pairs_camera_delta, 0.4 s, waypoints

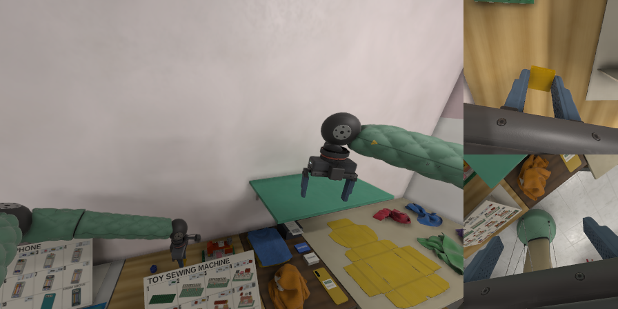R 290 127 488, 0 94 35, 99 6 -16, 110. L -246 531 773, 0 93 36, 1 36 -93, 31. Base. Camera 873, 0 -93 -36

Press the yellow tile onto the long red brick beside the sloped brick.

R: position x=+1 y=+0 z=+0 | L: position x=+130 y=-70 z=+58 rotation rx=-0.1 ry=-8.4 rz=-3.3 grip=-13 | base forward=+0 left=+0 turn_left=+0.0
